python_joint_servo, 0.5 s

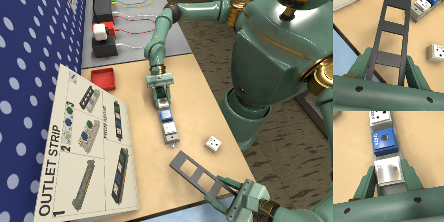R joints 105 35 -92 90 -83 51 -46, 625 -29 34, 16 71 -68, 98 -22 1, 44. L joints 80 58 -39 75 -103 100 -84, 639 353 100, 31 -67 -67, -91 -42 0, 57. Torso joints 157. Base. Camera 798 349 611, -24 -49 -84, -90 43 1
right.servo_j([1.829, 0.611, -1.600, 1.573, -1.453, 0.893, -0.805])
right.gripper.move(0.044)
left.servo_j([1.397, 1.018, -0.684, 1.316, -1.795, 1.744, -1.469])
left.gripper.move(0.057)
torso.move(0.157)
base.move(0.000, 0.000, 0.000)

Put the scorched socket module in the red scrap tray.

right.servo_j([1.887, 0.615, -1.582, 1.577, -1.443, 0.951, -0.792])
right.gripper.move(0.034)
left.gripper.move(0.047)
